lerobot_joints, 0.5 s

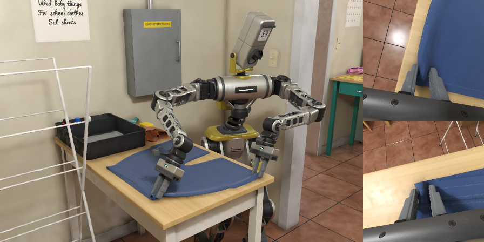R joints 91 53 -114 66 61 -65 93, 563 -527 18, 25 -54 -80, -91 -42 0, 23. L joints 76 8 -88 79 73 -66 8, 486 -94 17, 17 -34 -92, -89 -45 0, 23. Torso joints 360. Base. Camera 1703 -678 631, -94 20 -28, 22 98 -1
{"right_j1.pos": 90.9, "right_j2.pos": 53.1, "right_j3.pos": -114.5, "right_j4.pos": 66.5, "right_j5.pos": 61.0, "right_j6.pos": -64.9, "right_j7.pos": 92.8, "right_grip.pos": 20, "left_j1.pos": 76.4, "left_j2.pos": 7.7, "left_j3.pos": -87.5, "left_j4.pos": 78.9, "left_j5.pos": 73.4, "left_j6.pos": -65.7, "left_j7.pos": 8.4, "left_grip.pos": 21, "t1.pos": 359.6, "forward.pos": 0.0, "left.pos": 0.0, "turn_left.pos": 0.0}

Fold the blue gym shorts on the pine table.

{"right_j1.pos": 90.9, "right_j2.pos": 54.7, "right_j3.pos": -114.7, "right_j4.pos": 68.3, "right_j5.pos": 60.2, "right_j6.pos": -64.7, "right_j7.pos": 93.2, "right_grip.pos": 9, "left_j1.pos": 76.4, "left_j2.pos": 7.2, "left_j3.pos": -87.9, "left_j4.pos": 79.6, "left_j5.pos": 73.0, "left_j6.pos": -66.4, "left_j7.pos": 9.8, "left_grip.pos": 9, "t1.pos": 359.3, "forward.pos": -0.1, "left.pos": 0.0, "turn_left.pos": 0.0}
